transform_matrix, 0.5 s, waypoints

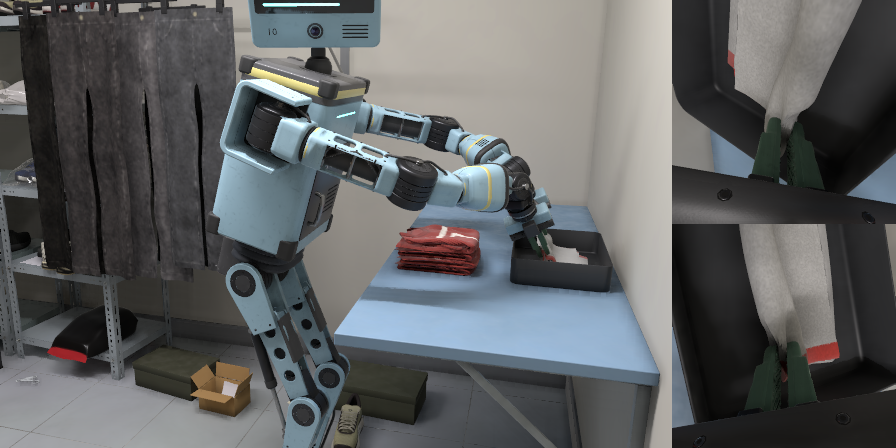R 640 75 897, 42 33 -85, 89 2 45, 8. L 639 268 899, 42 31 -85, -90 -1 -44, 8. Base. Camera 579 -1554 1361, -28 93 -25, 96 29 0
right matrix: -0.170 0.893 0.418 0.640 0.943 0.025 0.331 0.075 0.285 0.450 -0.846 0.897; gripper: 0.008
left matrix: 0.140 -0.896 0.422 0.639 -0.952 -0.005 0.306 0.268 -0.272 -0.444 -0.854 0.899; gripper: 0.008
base: 0.000 0.000 0.000

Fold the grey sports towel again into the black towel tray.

right matrix: -0.161 0.905 0.393 0.634 0.941 0.021 0.337 0.075 0.297 0.424 -0.856 0.890; gripper: 0.005
left matrix: 0.130 -0.911 0.391 0.633 -0.951 -0.003 0.310 0.269 -0.281 -0.412 -0.867 0.892; gripper: 0.004
